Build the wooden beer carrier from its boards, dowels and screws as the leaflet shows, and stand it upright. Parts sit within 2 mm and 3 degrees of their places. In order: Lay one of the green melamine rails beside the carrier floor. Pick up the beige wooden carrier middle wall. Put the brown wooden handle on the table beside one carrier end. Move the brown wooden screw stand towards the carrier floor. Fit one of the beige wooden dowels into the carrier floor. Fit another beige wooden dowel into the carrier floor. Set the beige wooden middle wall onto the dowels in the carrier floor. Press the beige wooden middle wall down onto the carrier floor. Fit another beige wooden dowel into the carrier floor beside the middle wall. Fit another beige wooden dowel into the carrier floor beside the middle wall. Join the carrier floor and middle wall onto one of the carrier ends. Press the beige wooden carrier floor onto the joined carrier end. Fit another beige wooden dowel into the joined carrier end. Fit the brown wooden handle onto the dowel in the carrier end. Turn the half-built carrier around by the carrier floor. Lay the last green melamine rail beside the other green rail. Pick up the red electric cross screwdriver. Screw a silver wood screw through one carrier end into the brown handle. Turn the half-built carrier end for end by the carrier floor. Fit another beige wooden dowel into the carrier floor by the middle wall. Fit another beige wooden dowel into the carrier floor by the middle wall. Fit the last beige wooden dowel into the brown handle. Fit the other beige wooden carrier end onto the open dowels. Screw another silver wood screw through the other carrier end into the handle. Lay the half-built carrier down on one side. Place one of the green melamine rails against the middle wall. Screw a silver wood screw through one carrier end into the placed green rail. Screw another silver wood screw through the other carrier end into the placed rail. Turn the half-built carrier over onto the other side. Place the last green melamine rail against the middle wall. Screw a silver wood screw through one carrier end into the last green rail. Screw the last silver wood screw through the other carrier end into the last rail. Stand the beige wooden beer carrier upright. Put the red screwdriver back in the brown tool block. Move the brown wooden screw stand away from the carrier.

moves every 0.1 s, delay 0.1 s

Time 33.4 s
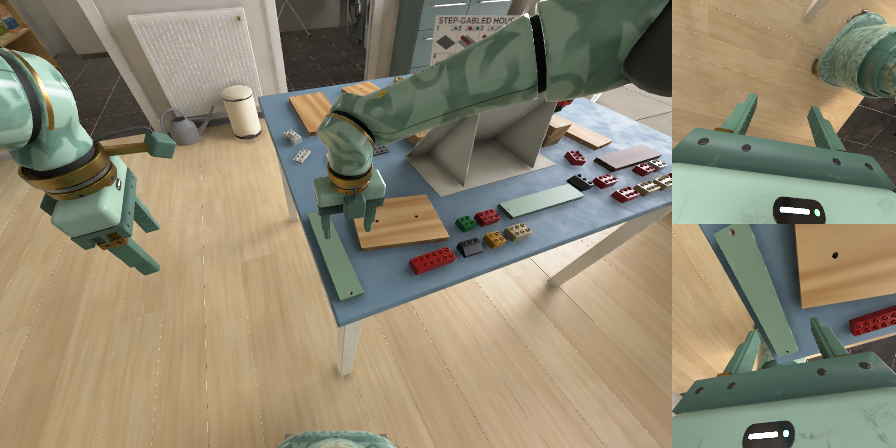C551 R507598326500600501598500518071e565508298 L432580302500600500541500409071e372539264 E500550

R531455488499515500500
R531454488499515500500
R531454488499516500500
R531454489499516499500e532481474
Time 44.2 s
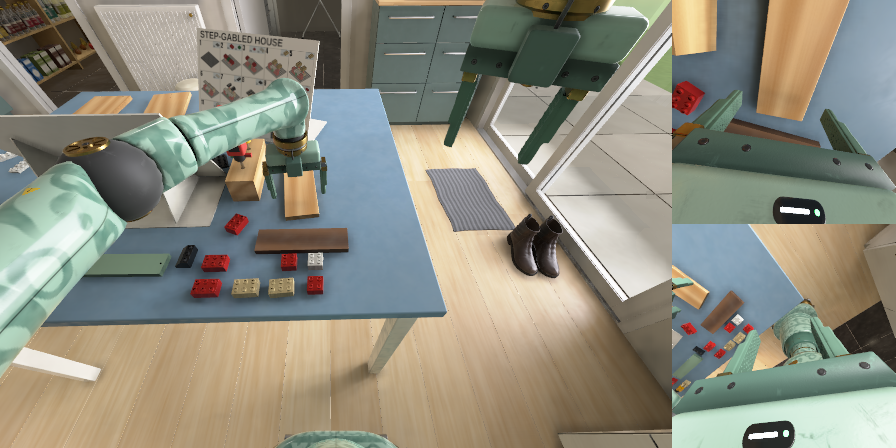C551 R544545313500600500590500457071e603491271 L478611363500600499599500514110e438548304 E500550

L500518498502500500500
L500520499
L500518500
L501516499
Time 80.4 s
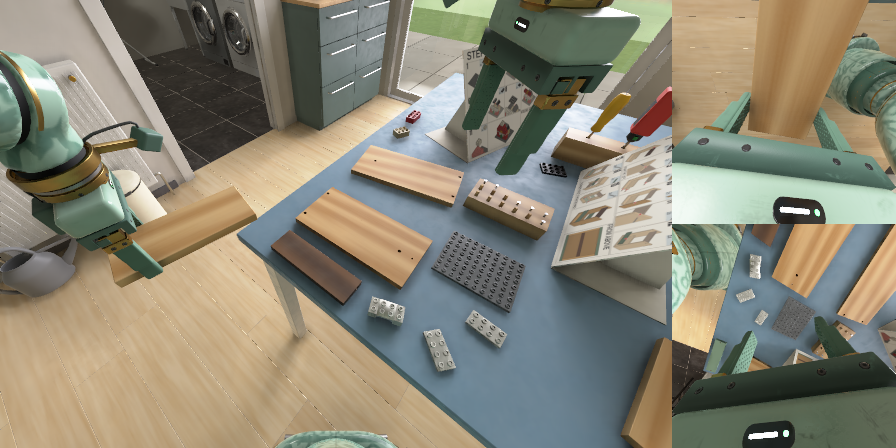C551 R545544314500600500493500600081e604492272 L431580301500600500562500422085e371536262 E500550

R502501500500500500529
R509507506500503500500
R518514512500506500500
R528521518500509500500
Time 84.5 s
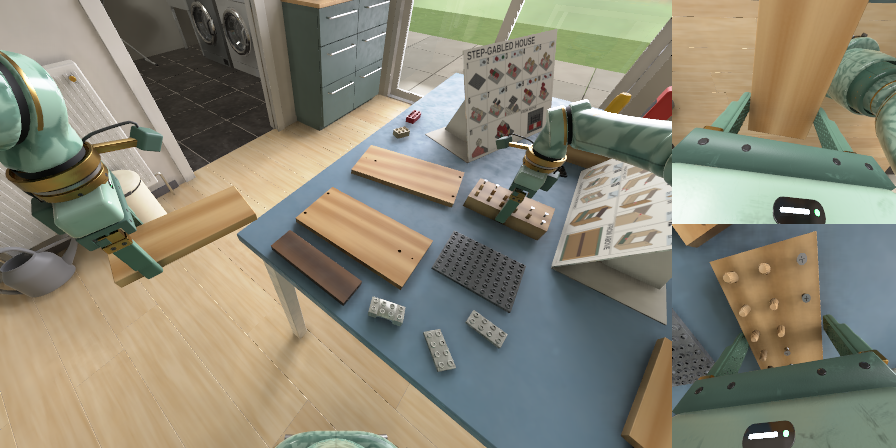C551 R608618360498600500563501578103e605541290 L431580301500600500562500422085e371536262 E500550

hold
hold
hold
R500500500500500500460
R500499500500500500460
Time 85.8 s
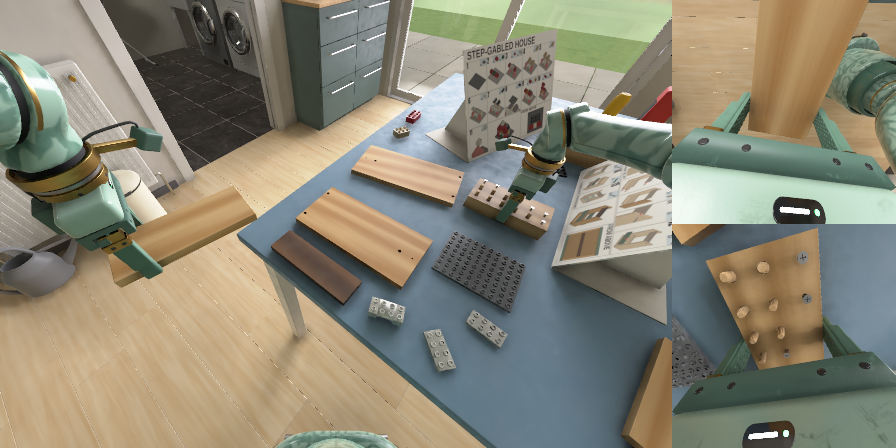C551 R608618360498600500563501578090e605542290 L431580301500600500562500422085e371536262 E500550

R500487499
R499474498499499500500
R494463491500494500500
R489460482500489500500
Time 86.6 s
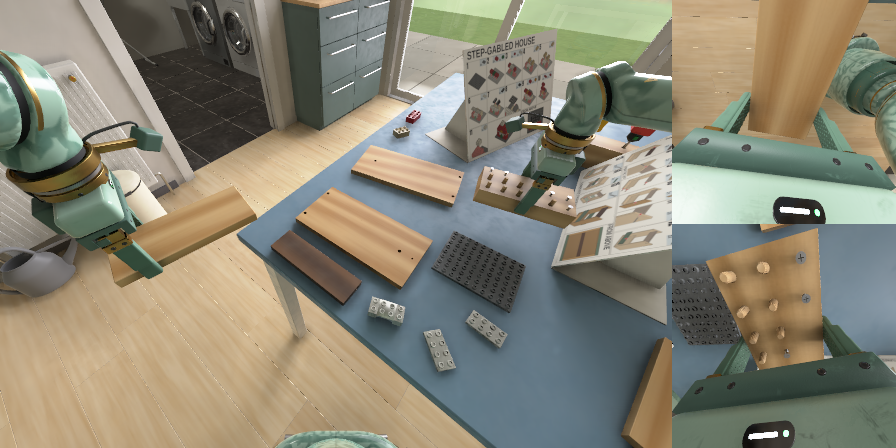C551 R601597348499600500539500592090e617526278 L431580301500600500562500422085e371536262 E500550

R482470470499481500500e513480480
R482470471499481500500e510483481
R482471471499481500500
R482471472500482500500e511494482
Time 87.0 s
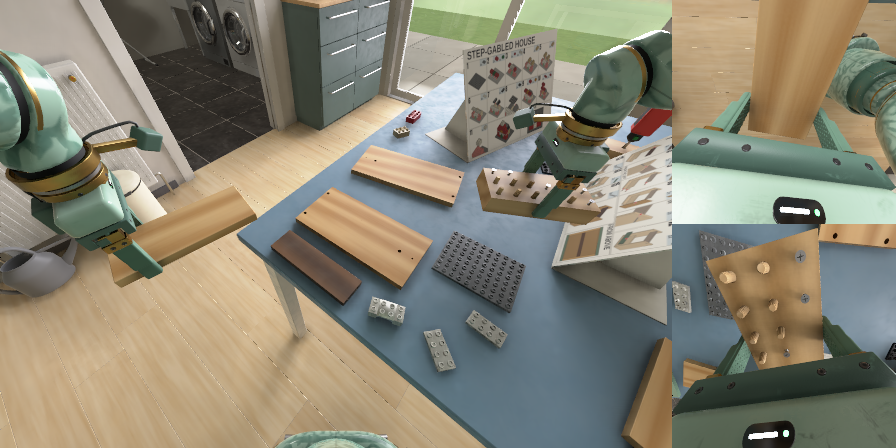C551 R595586337499600499516501599090e621520272 L431580300500600500562500422085e371536262 E500550

R482470471500482501500e509494484
R483471471499482501500
R483471471499481500500
R482471472500481500500
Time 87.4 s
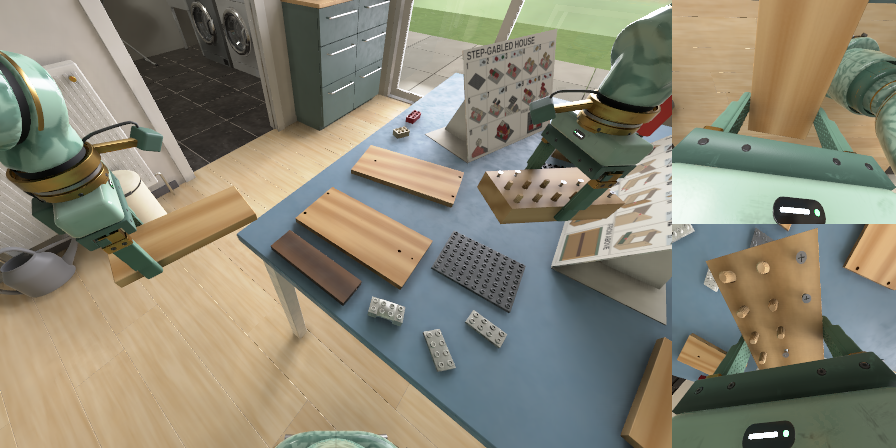C551 R587575325499600499489501599090e625517265 L431580301500600500562500422085e371536262 E500550

R482470471500481500500
R482470471499482500500
R482470471499482500500
R482471472499481501500e502495492
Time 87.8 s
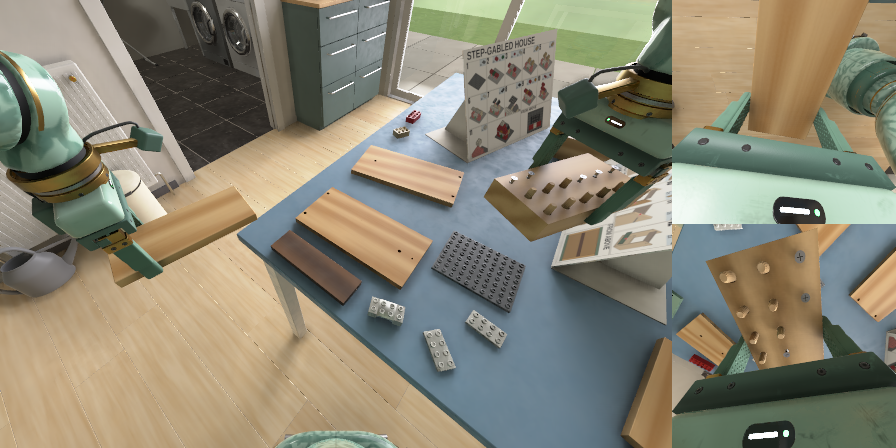C551 R579562312500600499460501592090e627511258 L431580301500600500562500422085e371536262 E500550

R483471472499481501500
R484472473500483500500
R486477478500486500500e499495498
R489482483500489500500
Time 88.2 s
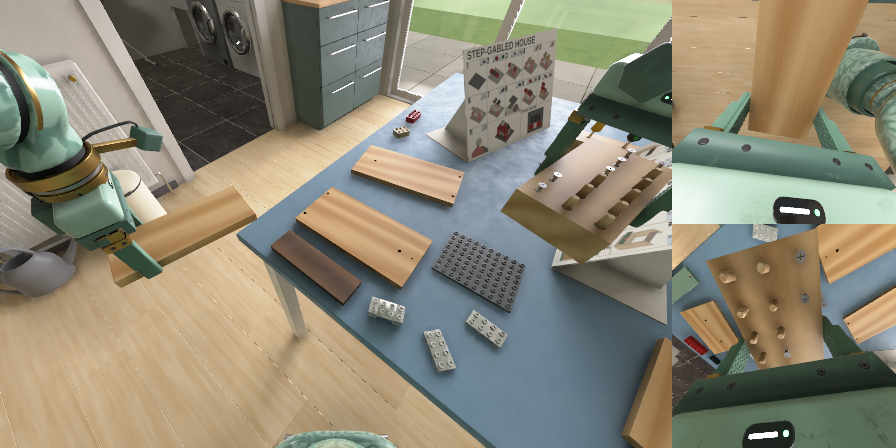C551 R573552302500600499440501580090e627509256 L431580301500600500562500422085e371536262 E500550

R494490491499494500500
hold
R499498499
hold
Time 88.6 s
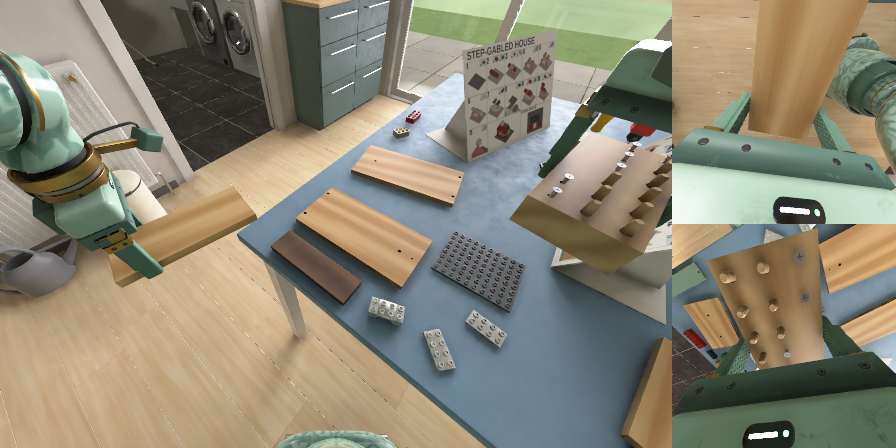C551 R571549299501600498435502576090e627509256 L431580301500600500562500422085e371536262 E500550

hold
R500498499
B497500496
B486502484
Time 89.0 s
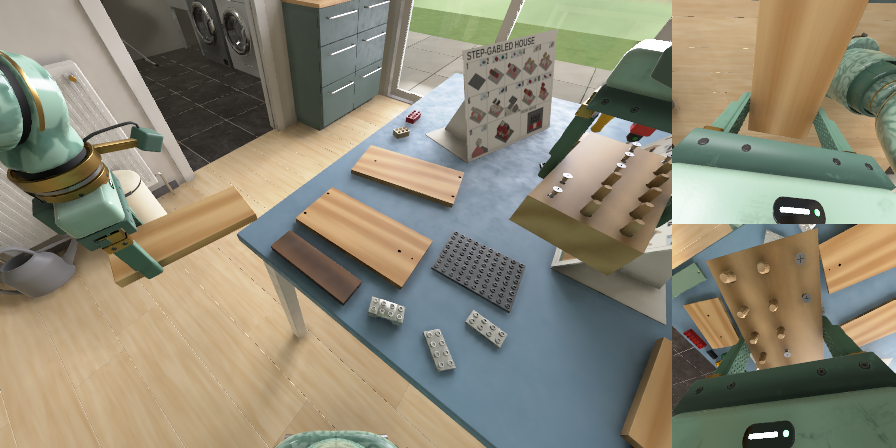C551 R571549299501600498435502576090e627509255 L431580301500600500562500422085e371536261 E500550

B472505467
B460509450
B451511439
B447512435
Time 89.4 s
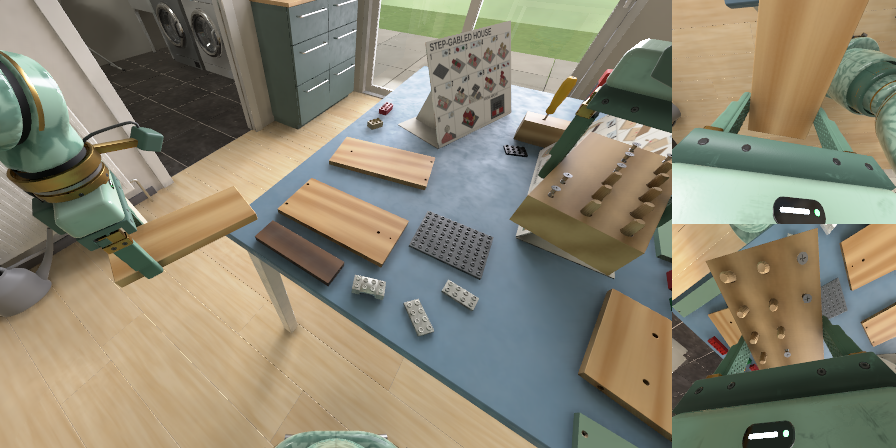C551 R571549299500600498435502576089e626509261 L431580301500600500562500422085e369536262 E500550

B446512434
B451510440
B460507451
B472505466
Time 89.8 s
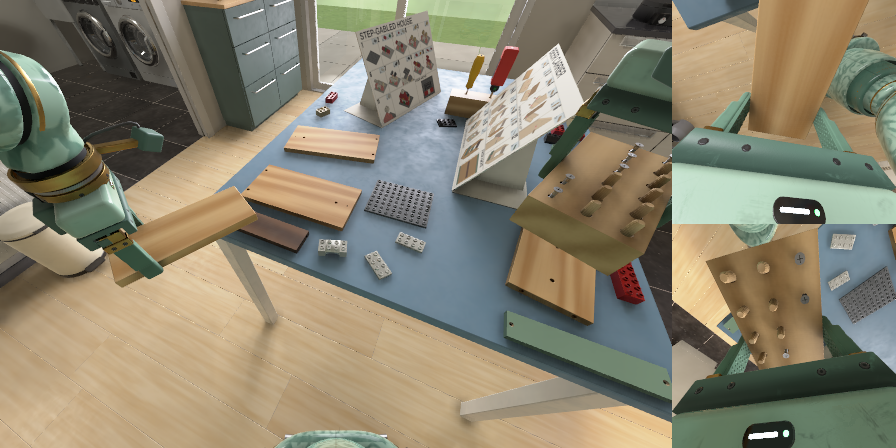C550 R571549299500600499435501576089e626509261 L431580301500600500562500422085e370536263 E500550

B486503484
hold
hold
hold
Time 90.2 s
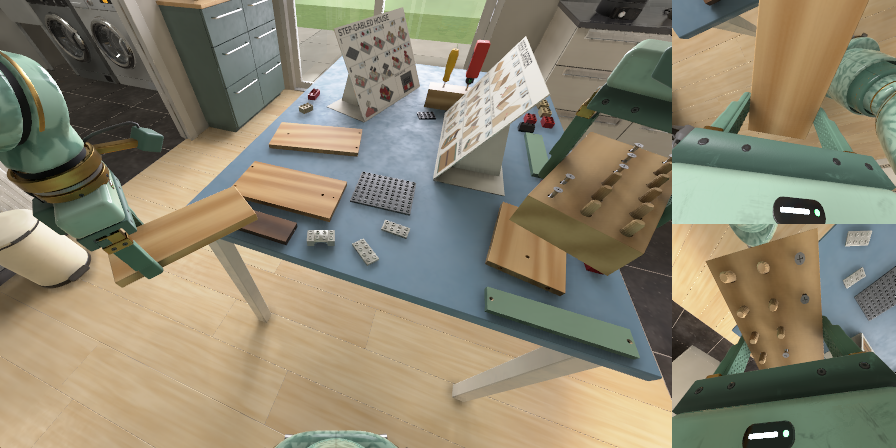C551 R571549299501600498435502576089e627509255 L431580301500600500562500422085e371536262 E500550

hold
hold
hold
hold
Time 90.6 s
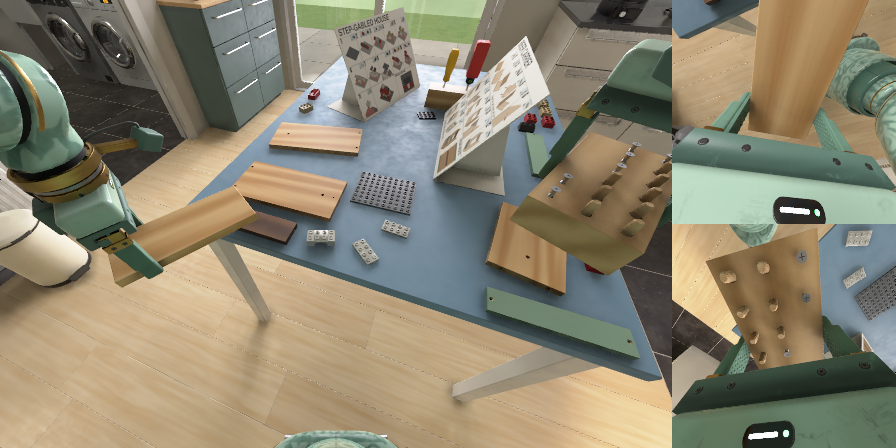C551 R571549299501600498435502576089e627509256 L431580301500600500562500422085e371536262 E500550

hold
R497510506500496500500
R494524514500492500500
R491536521500489500500
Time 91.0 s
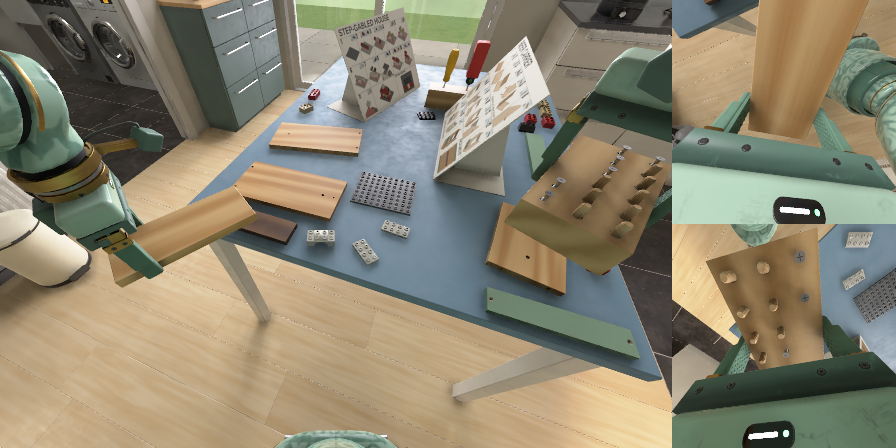C551 R571553301501600498432502573089e627509257 L431580301500600500562500422085e371536262 E500550

R489542525501487501500
R488546526501486501500
R488547526501485501500
R489548526501486501500
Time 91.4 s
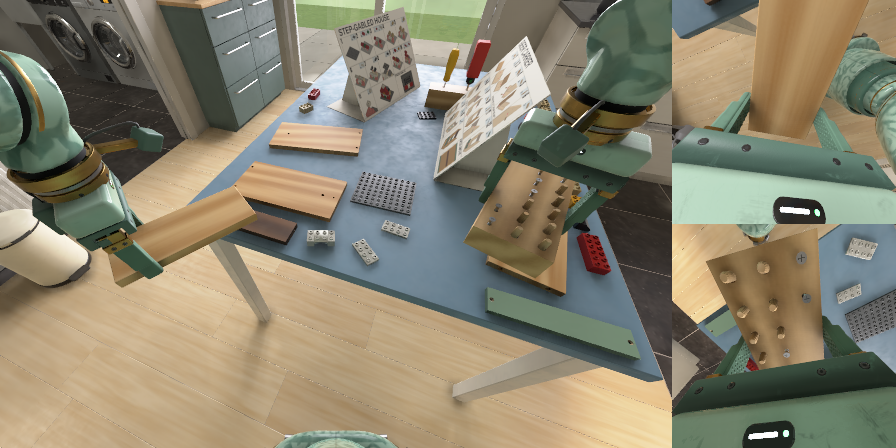C551 R566571312500600498419501559089e623514266 L431580301500600500562500422085e371536262 E500550

R490549525501487501500e487516524
R491550522501488500500e486517523
R492550520501489500500e486520522
R492550517501490500500e488523519
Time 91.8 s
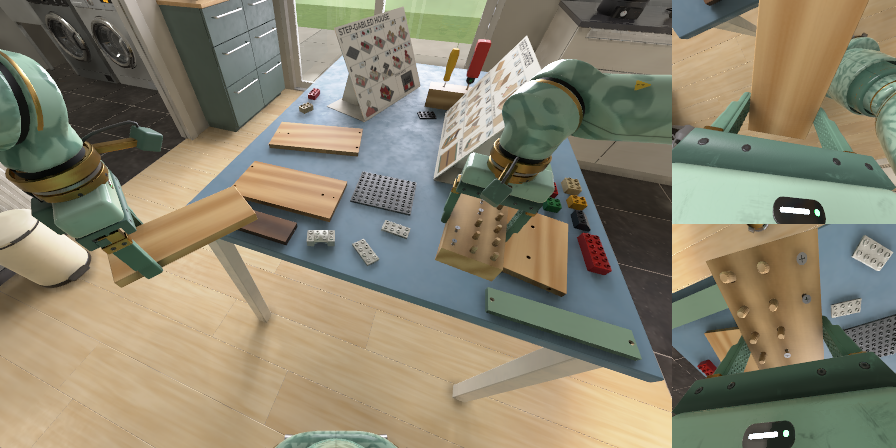C551 R561595323500600499409500541089e616524279 L431580301500600500562500422085e371536262 E500550

R494550514501492501500e489524516
R496541509501495501500
R498531504501497500500
R500522501
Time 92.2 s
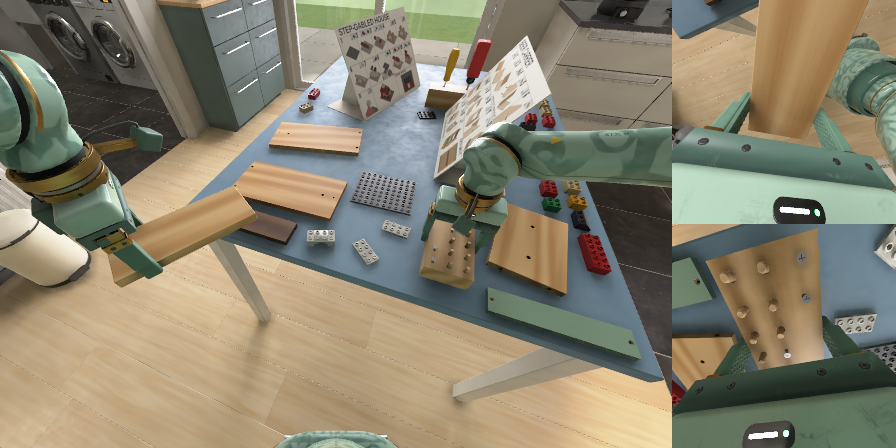C551 R559614327499600499406500533089e612533285 L431580301500600500562500422085e371536262 E500550

R500516499
R500507499
R500501500
hold
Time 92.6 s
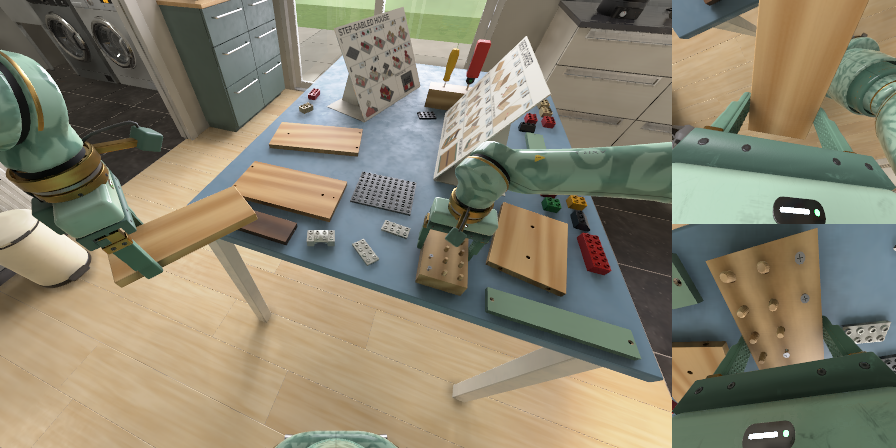C551 R559618327499600499406499533089e612535285 L431580301500600500562500422085e371536262 E500550

hold
R500501499500500500520
hold
hold
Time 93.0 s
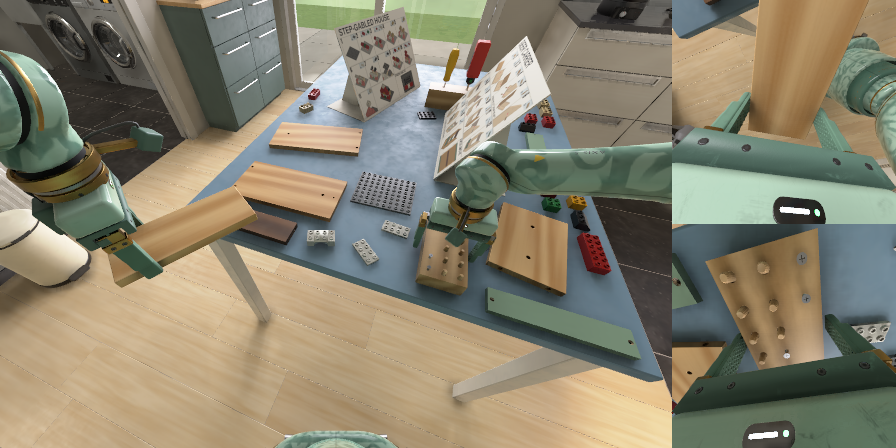C551 R559619327499600499406500533109e612535285 L431580301500600500562500422085e371536262 E500550

hold
R500497500 L502498499
R500488500 L509497499500496497500
R500477500 L519494498500492494500
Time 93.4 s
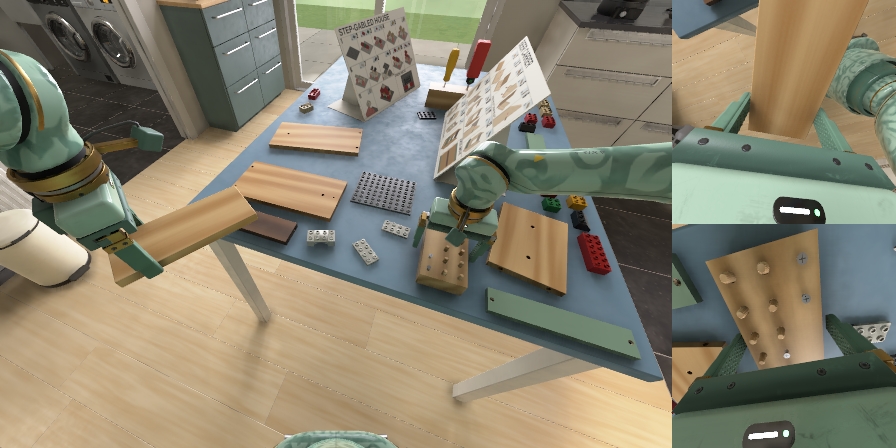C551 R559617327499600499406500533109e612534285 L432579300501600500564499423085e371535262 E500550

R501469499 L529491497500489491500
R501465498 L535489497499487489500
R503460494 L538488498498486487500
R505454488 L539487499497485487500
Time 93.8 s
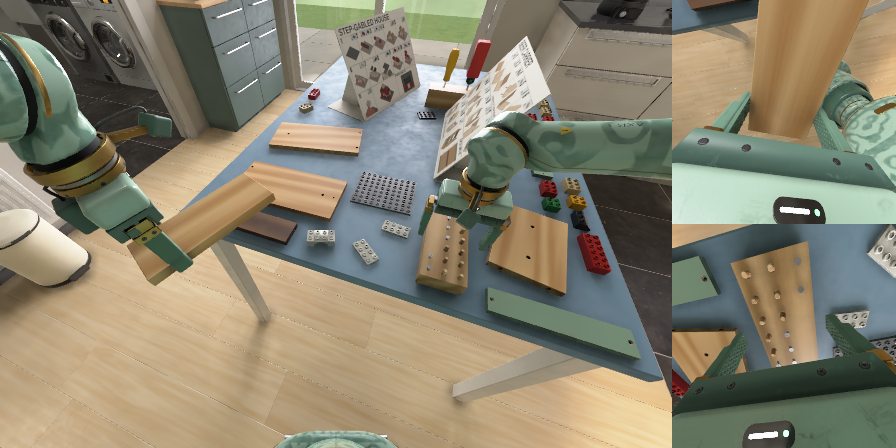C551 R560605327499600500406499533109e613529283 L444576300513599500574490434085e373534266 E500550

R508452481 L540486498497485487500
R510452477 L541485498497485487500
R511453475e515478474 L541485499496486487500
R511453475e512479475 L540485500495486487500
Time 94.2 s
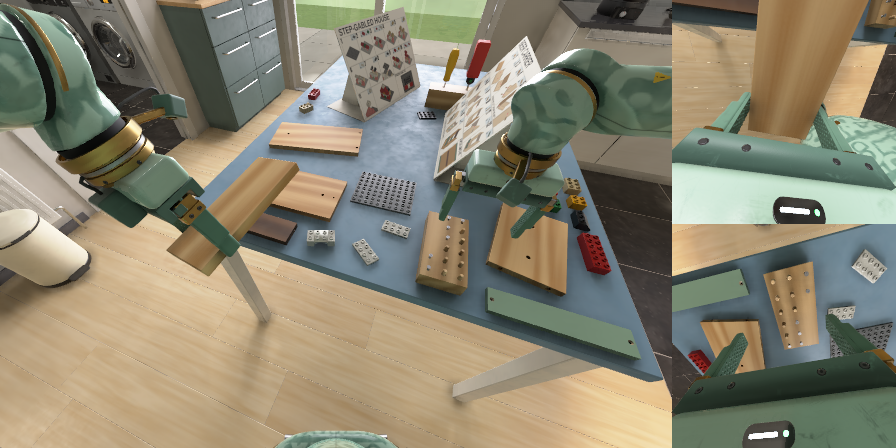C551 R563585319499600500406499533109e619521275 L460571299530595500584473452085e377533273 E500550

R511453475e510482476 L540484500494486487500
R511453474e510484475 L540483501494486487500
R511454475500501500500 L540482501494486488500
R510456476 L540481501493487488500
